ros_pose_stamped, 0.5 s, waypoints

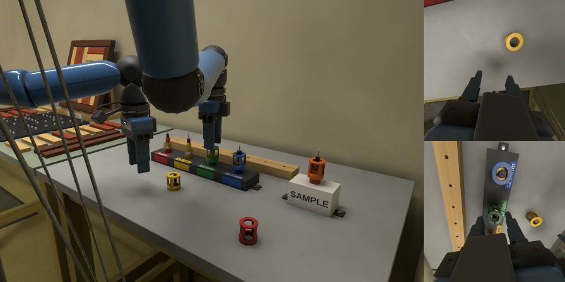R 469 -26 950, 0 0 -100, -95 -32 0, 48. L 270 51 928, 0 0 -100, -35 -94 0, 54. Base. Camera -167 -515 1203, 76 58 -30, 61 -79 0
right_pose: {position: {x: 0.4693, y: -0.0264, z: 0.9502}, orientation: {x: 0.813, y: -0.582, z: 0.000, w: 0.001}}
right_gripper: {position: 0.0479}
left_pose: {position: {x: 0.2696, y: 0.0511, z: 0.9278}, orientation: {x: 0.984, y: -0.176, z: 0.001, w: 0.000}}
left_gripper: {position: 0.0538}
base: {forward: 0.0000, left: 0.0000, turn_left: 0.000}

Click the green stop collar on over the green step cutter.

right_pose: {position: {x: 0.4690, y: -0.0263, z: 0.9407}, orientation: {x: 0.813, y: -0.582, z: 0.000, w: 0.001}}
right_gripper: {position: 0.0480}
left_pose: {position: {x: 0.2696, y: 0.0511, z: 0.9274}, orientation: {x: 0.984, y: -0.176, z: 0.001, w: 0.000}}
base: {forward: -0.0003, left: -0.0001, turn_left: 0.000}
